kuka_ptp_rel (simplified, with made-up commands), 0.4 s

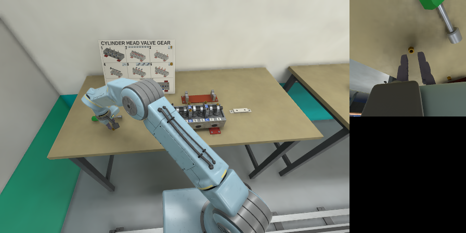R joints -40 59 15 66 -33 67 -20, 510 475 38, 0 -1 -100, 85 -53 0, 20. Torso joints 490. Base. Camera 17 178 674, 64 -5 -76, -8 -100 0

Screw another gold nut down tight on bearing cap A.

PTP_REL {A1 -0.06, A2 1.52, A3 -0.14, A4 0.29, A5 0.27, A6 -2.18, A7 0.99}
